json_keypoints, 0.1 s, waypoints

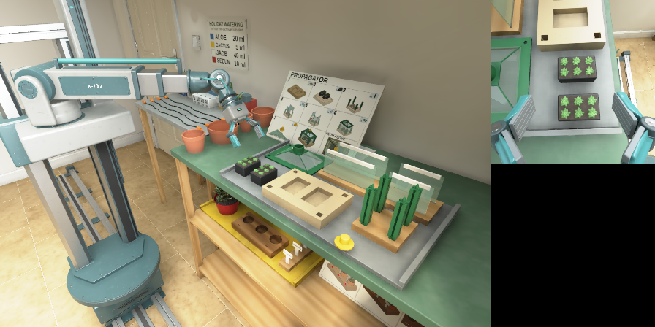R 564 444 944, 64 0 -77, 0 -100 0, 96. Base. Camera 1199 -114 1343, -67 56 -49, 66 75 -4
{"arm": {"points": [487.6, 443.7, 1036.1, 564.2, 501.5, 943.7, 564.0, 385.5, 943.7]}, "base": [0.0, 0.0, 0.000]}

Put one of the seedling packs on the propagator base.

{"arm": {"points": [488.2, 444.0, 1036.2, 564.9, 501.4, 943.5, 564.1, 385.4, 943.6]}}
